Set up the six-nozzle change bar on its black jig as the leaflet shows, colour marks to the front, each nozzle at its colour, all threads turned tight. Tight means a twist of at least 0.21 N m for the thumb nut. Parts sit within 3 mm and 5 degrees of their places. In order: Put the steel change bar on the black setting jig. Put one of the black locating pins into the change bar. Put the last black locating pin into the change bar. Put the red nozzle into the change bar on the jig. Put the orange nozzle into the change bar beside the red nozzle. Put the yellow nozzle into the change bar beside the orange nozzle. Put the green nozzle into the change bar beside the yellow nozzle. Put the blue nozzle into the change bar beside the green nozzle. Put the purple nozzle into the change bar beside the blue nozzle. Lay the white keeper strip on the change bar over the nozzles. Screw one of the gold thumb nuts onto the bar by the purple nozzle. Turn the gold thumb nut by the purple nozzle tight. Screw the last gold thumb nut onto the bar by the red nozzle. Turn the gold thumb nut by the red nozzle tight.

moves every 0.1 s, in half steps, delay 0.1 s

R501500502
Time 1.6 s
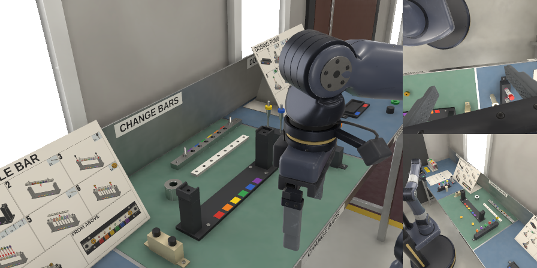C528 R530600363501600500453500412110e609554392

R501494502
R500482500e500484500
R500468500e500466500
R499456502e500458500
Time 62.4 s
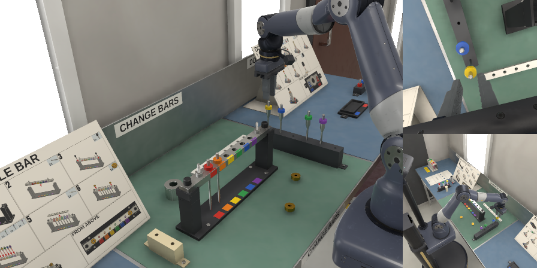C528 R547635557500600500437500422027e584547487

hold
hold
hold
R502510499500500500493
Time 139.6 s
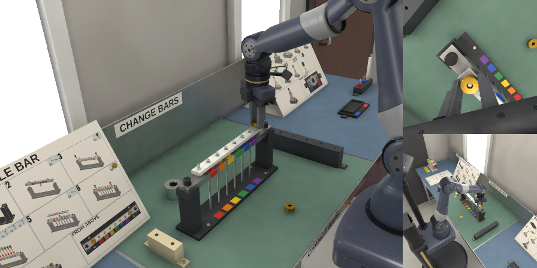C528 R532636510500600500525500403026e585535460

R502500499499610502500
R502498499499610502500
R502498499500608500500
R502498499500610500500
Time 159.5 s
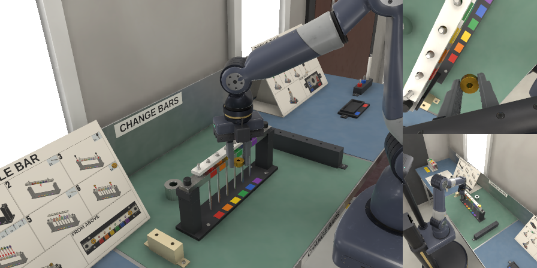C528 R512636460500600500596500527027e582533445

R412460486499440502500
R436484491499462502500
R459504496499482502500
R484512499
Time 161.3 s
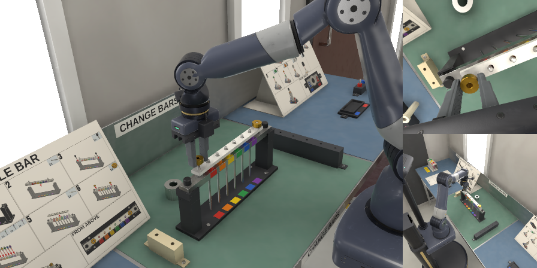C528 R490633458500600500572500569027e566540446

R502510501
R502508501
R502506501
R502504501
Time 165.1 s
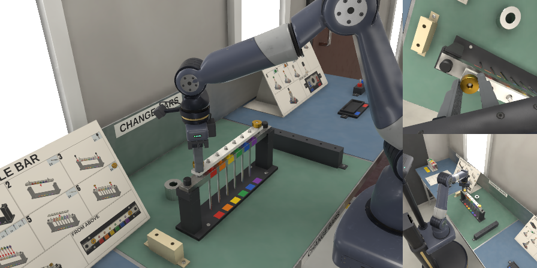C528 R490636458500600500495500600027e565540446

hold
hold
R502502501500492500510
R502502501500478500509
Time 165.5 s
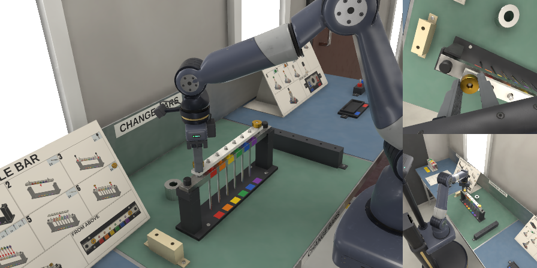C528 R490636458500600500495500600027e565540446

R502500501500442500500
R502496501500408500500
R502496501500394500500
R502498501500392500500
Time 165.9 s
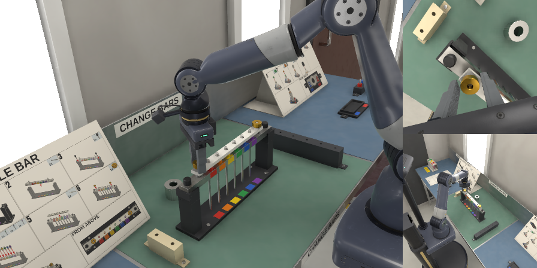C528 R490636458500600500456500590036e565541446

R502500501500392500500
R502498501500392500500
R502498501500390500500
R502498501500390500500
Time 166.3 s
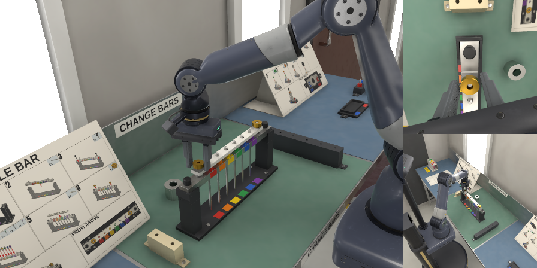C528 R490636458500600500402500518036e565541446

R504498501500392500500
R504498501502390501500
R502498501502392501500
R502498501500392500500
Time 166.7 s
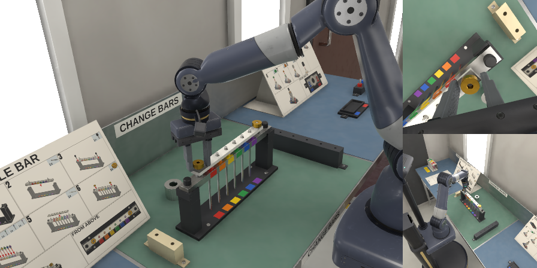C528 R490636458500600500420500440036e566540446

R502500501500390500500
R502500501500390500500
R502498501502390499500
R502498501502392501500
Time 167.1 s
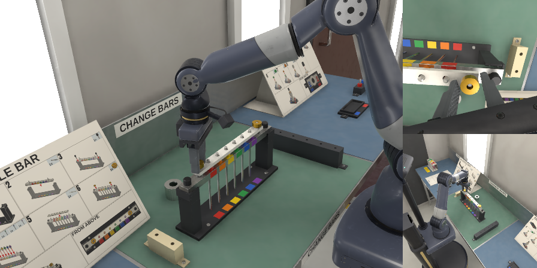C528 R490636458500600500491500400036e565540446

R502498501500392500500
R504498501500390500500
R502498501502392501500
R502498501502392501500
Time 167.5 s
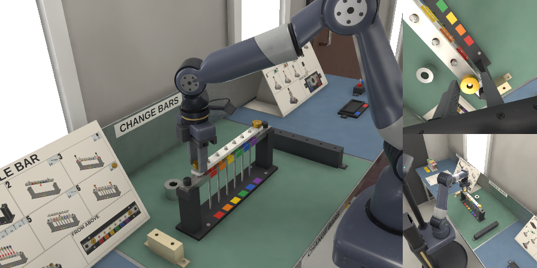C528 R490636458500600500559500419036e565540446

R502498501501390498500
R504498501501392498500
R504498501500392500500
R502498501500390500500
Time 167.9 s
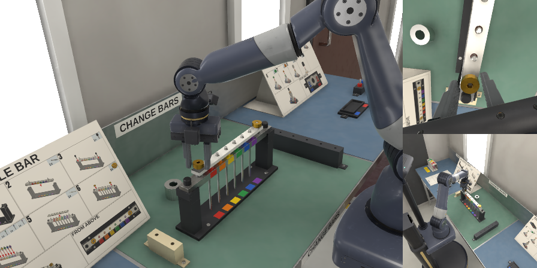C528 R490636458500600500600500499036e565540446

R502498501502392501500
R502498501502392501500
R504498501500392500500
R502500501500400500464
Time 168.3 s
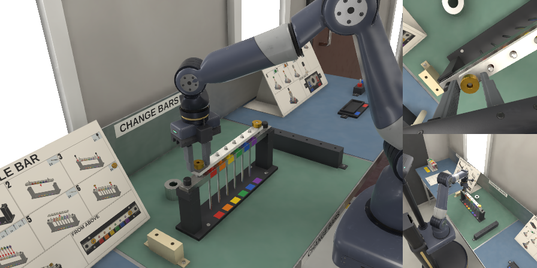C528 R490636458500600500575500566036e565540446

R502500501500442500500
R502498501500494500500
R502498501499548502500
R502498501499588502500
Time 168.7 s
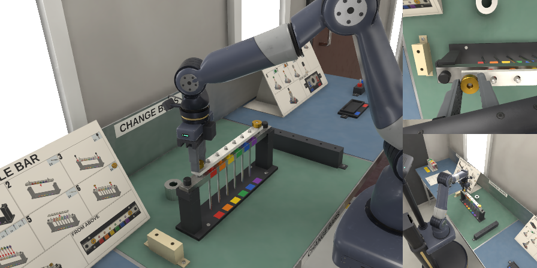C528 R490636458500600500546500589027e565540446

R502498501498606499500
R502498501498610499500
R502498501499610502500
R502498501499610502500
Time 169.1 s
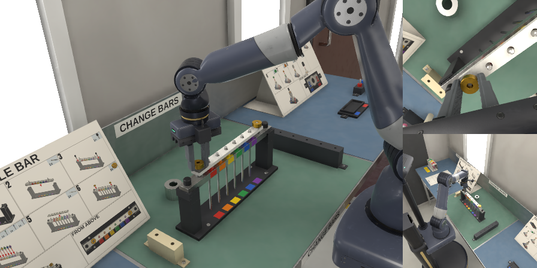C528 R490636458500600500595500530027e565540446

R502498501499610502500
R502498501499610502500
R502498501498610501500
R502498501498610501500
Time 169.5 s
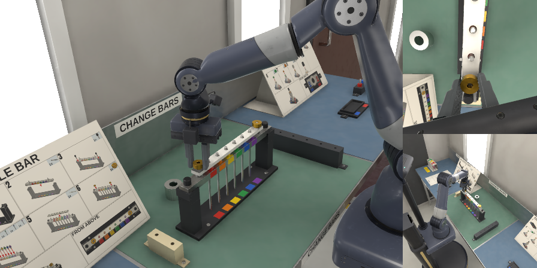C528 R490636458500600500586500449027e565540446

R502498501500610500500
R502498501500608500500
R502498501498608501500
R502498501498608501500
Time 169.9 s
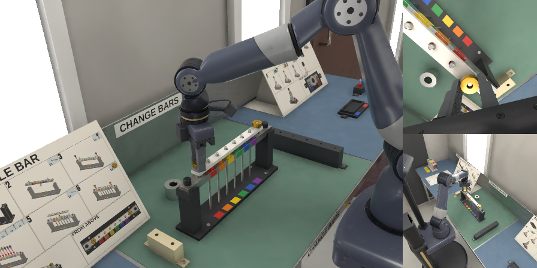C528 R490636458500600500521500402027e565540446

R502498501500608500500
R502498501500610500500
R502498501498612501500
R502498501499612502500
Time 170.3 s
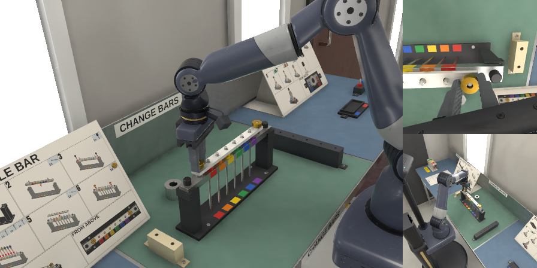C528 R490636458500600500451500413027e565541446

R502498501499610502500
R502498501499610502500
R502498501498610501500
R502498501498608501500
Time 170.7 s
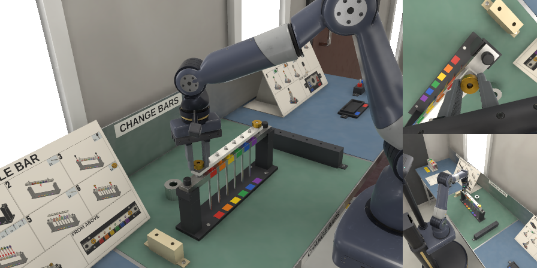C528 R490636458500600500401500489027e565541446

R502498501499610502500
R502498501499610502500
R502498501499608502500
R502498501500610500500
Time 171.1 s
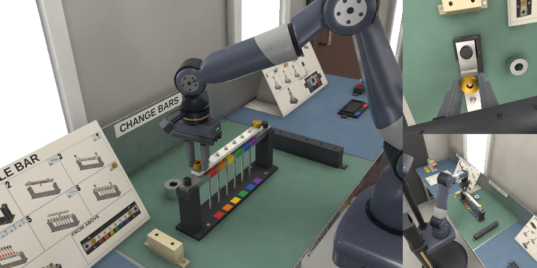C528 R490636458500600500425500566027e565540446

R502498501500610500500
R502498501499602502500
R502498501499562502500
R502498501500522500500
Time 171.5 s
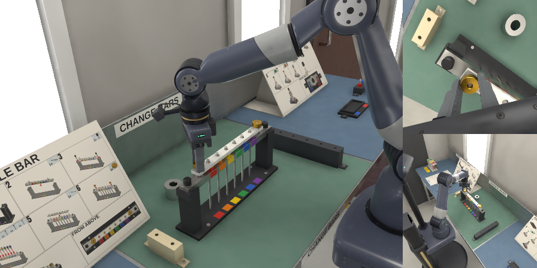C528 R490636458500600500485500599027e565540446

hold
hold
R502498501500492500510
R502498501500478500509
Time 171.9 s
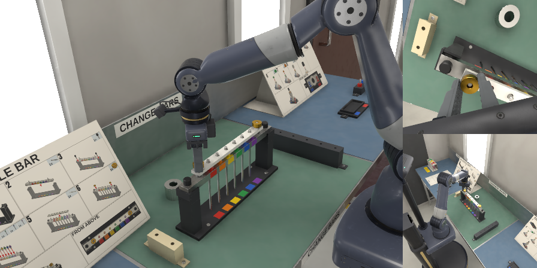C528 R490636458500600500495500600027e565540446

R502498501500444500500
R504500501500410500500
R504500501500396500500
R502498501500394500500
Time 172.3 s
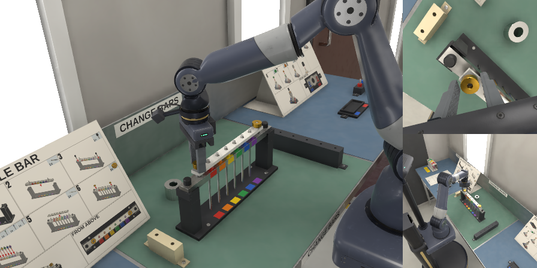C528 R490636458500600500447500585036e565540446

R502498501500392500500
R502498501502390501500
R504498501502390501500
R502498501500390500500
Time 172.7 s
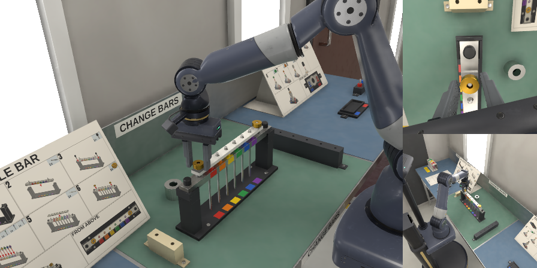C528 R490636458500600500404500529036e565540446

R502500501500390500500
R502500501500390500500
R502498501502392501500
R502498501502390501500
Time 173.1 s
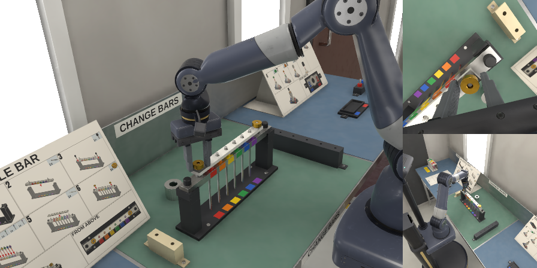C528 R490636458500600500414500449036e565540446

R504498501501392498500
R504498501501390498500
R502498501500392500500
R502498501502392501500
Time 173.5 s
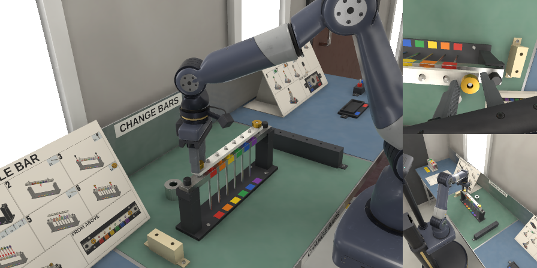C528 R490636458500600500490500400036e565540446

R502500501502392501500
R502500499500390500500
R502498501500392500500
R502498501502392501500
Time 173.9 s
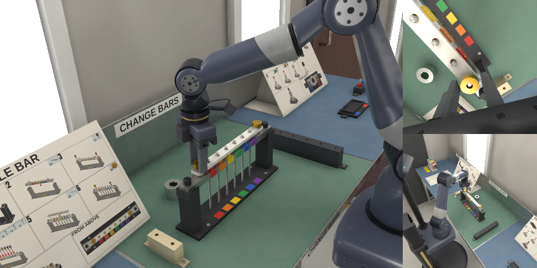C528 R490636458500600500559500419036e565540446

R504498501502392501500
R504498501500392500500
R502498501500392500500
R502500501502392501500
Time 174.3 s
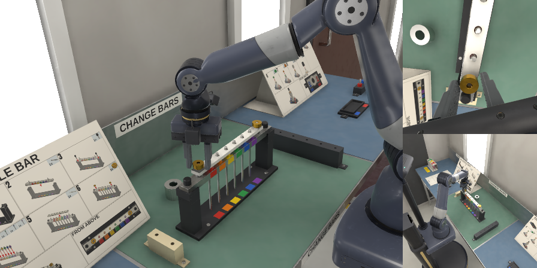C528 R490636458500600500600500499036e566540446

R502500501502390501500
R502498501501390498500
R502498501501392498500
R502498501500400500464
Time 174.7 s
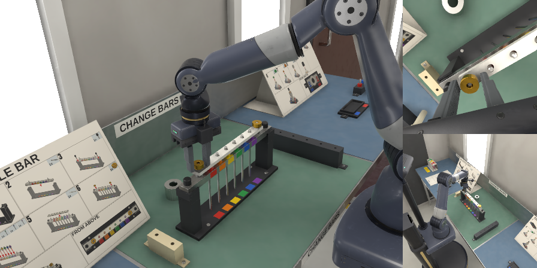C528 R490636458500600500576500565036e565541446

R504498501499442502500
R504498501499494502500
R502498501500548500500
R502498501500588500500
